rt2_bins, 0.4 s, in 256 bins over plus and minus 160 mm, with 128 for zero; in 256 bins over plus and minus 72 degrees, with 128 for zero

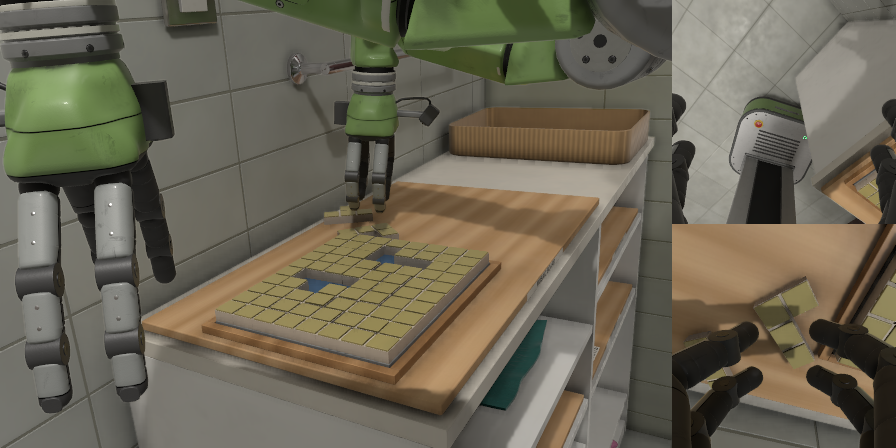R 472 -423 77, 9 -2 -100, 4 100 -1, 33, tips 18 -24 146, 18 25 147, -18 24 146, -18 -24 147. L 555 132 168, 0 0 -100, 30 -95 0, 126, tips 18 74 147, 18 -74 147, -18 -74 147, -18 74 147. Base. Camera 356 451 330, 18 -93 -31, -98 -16 -8

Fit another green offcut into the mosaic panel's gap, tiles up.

0 127 69 119 128 131 146 191 128 126 129 128 129 130 128 132 130 128 125 130 128 128 128 128 128 128 0 128 128 128 128 128 128 128 128 128 128 128 128 128 128 128
